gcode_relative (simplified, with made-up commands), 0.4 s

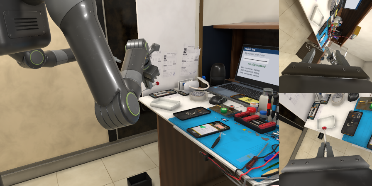R 465 -306 159, 59 4 -80, -27 -93 -25, 7. L 577 -100 202, -18 -92 -35, 25 -39 89, 70. Camera -392 -607 428, 88 35 -31, 35 -93 -7

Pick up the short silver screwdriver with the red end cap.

T1 G91 G1 X43.4 Y86.2 Z14.2 A3.6 B-1.4 C3.0 S0.4
T2 G91 G1 X-2.1 Y-14.0 Z-7.8 A-1.8 B-12.5 C-4.5 S30.0
